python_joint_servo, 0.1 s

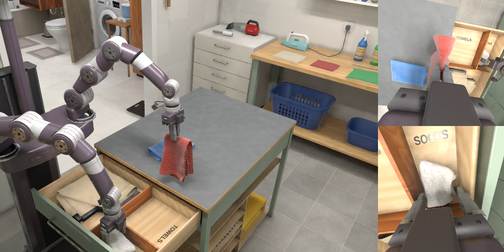R joints -22 75 9 71 0 25 21, 489 -16 768, 0 -1 -100, 2 -100 1, 78. L joints 21 35 -5 96 4 46 -24, 504 349 1093, 14 0 -99, -1 -100 0, 10. Torso joints 777. Base. Camera 1283 -611 1911, -50 69 -52, 79 61 4
right.servo_j([-0.384, 1.311, 0.151, 1.242, -0.007, 0.441, 0.374])
right.gripper.move(0.078)
left.servo_j([0.368, 0.613, -0.081, 1.676, 0.068, 0.803, -0.426])
left.gripper.move(0.010)
torso.move(0.777)
base.move(0.000, 0.000, 0.000)

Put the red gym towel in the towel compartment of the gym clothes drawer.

right.servo_j([-0.384, 1.257, 0.154, 1.281, -0.007, 0.454, 0.374])
left.servo_j([0.368, 0.612, -0.081, 1.677, 0.067, 0.802, -0.425])
left.gripper.move(0.006)
